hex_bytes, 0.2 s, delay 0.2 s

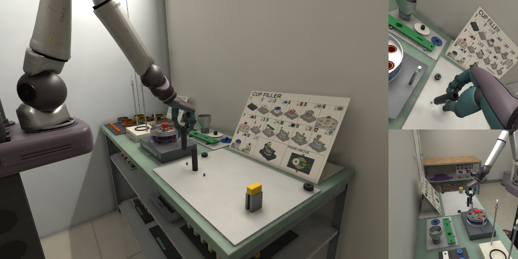R -51 227 795, -1 100 -1, 89 1 47, 13, tips 15 29 124, 24 55 125, 6 59 126, -10 41 59, -21 39 53. Base. Camera 382, -1 28 96, 100 5 0

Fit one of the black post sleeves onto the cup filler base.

827815789800800800FFB8008008008008008008008008007F48097EF800800800800800800
